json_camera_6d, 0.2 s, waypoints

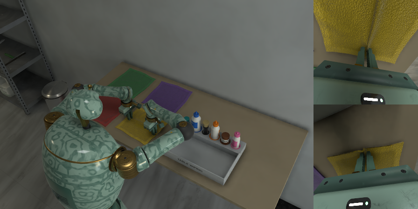R -15 166 1792, 8 71 70, -62 58 -52, 7. L -169 82 1895, 8 71 70, -64 57 -52, 9. Base. Camera 1379, -8 -71 -70
{"right": {"position": [-0.015, 0.166, 1.792], "rotation": [0.778, 0.397, -0.486, -0.623, 0.584, -0.520], "gripper": 0.007}, "left": {"position": [-0.169, 0.082, 1.895], "rotation": [0.768, 0.404, -0.497, -0.636, 0.573, -0.517], "gripper": 0.009}, "base": [0.000, 0.000, 0.000]}

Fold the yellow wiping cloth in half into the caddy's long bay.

{"right": {"position": [-0.014, 0.165, 1.791], "rotation": [0.777, 0.397, -0.488, -0.624, 0.583, -0.520], "gripper": 0.007}, "left": {"position": [-0.169, 0.080, 1.895], "rotation": [0.768, 0.405, -0.496, -0.636, 0.572, -0.518], "gripper": 0.005}, "base": [0.000, 0.000, 0.000]}
